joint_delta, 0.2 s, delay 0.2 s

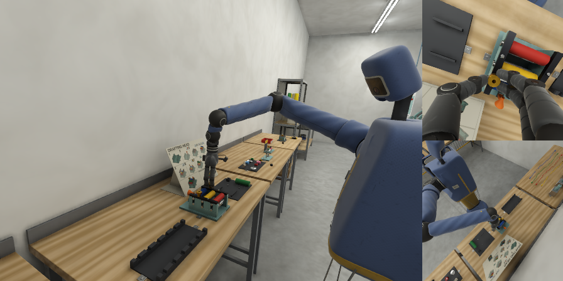R joints 109 16 -108 97 -76 17 54, 763 26 979, -1 0 -100, -44 90 0, 15, tips 0 -20 176, 15 17 177, -15 18 178. Torso joints 656. Base. Camera 124 909 1455, 58 -79 -21, -80 -60 5

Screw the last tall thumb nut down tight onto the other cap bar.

R532488453506547525406507t500496500i500504500m500504500
